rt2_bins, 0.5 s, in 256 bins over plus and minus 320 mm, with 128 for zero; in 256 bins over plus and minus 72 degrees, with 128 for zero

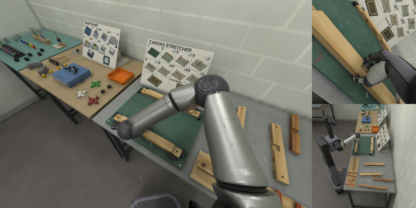R 433 6 20, -3 0 -100, 77 -63 -2, 34, tips 12 16 104, 18 62 105, 4 62 105, -10 62 102. Base. Head -8 49. Camera 128 -12 585, 65 -9 -76, -14 -99 0

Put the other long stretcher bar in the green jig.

0 127 129 127 128 128 128 196 128 128 128 128 128 128 128 128 128 128 128 128 128 128 128 128 128
